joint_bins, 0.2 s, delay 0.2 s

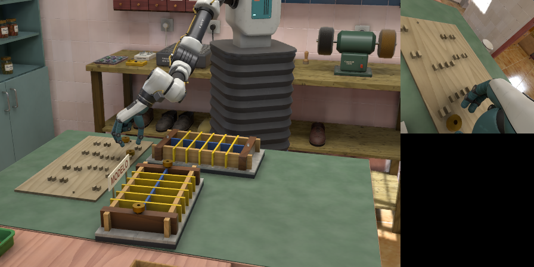R joints 28 31 55 -10 -78 77, 461 -607 59, 0 0 -100, 1 -100 0, 37, tips 15 21 124, 24 73 125, 6 73 125, -10 40 66, -22 39 59. Torso joints 441. Base. Camera 2013 -785 640, -91 25 -34, 26 97 0

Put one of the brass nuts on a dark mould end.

129 126 120 126 134 130 100 128 128 128 128 128 128 128 128 128 128 128 128 128 128 128 128 128 128 128
